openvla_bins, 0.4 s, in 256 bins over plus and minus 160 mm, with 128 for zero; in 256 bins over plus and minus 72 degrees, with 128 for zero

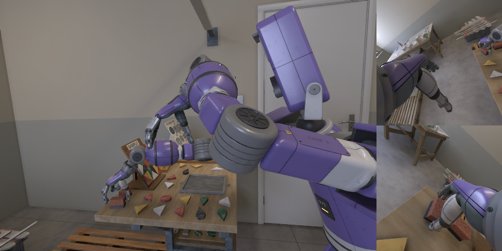R -313 326 972, 5 99 14, -100 5 -3, 78, tips 15 0 124, 24 93 125, 6 93 125, -10 40 66. L -50 47 639, 5 99 15, 99 -7 14, 96, tips 15 12 123, 21 -106 124, 4 -106 125, -13 -107 122. Base. Camera 480, -5 -99 -15

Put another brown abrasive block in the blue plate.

128 128 128 128 128 128 159 128 136 128 128 120 128 128 121 128 128 128 128 128 128 128 128 128 128 255 128 128 128 128 128 128 128 128 128 128 128 128 128 128 128
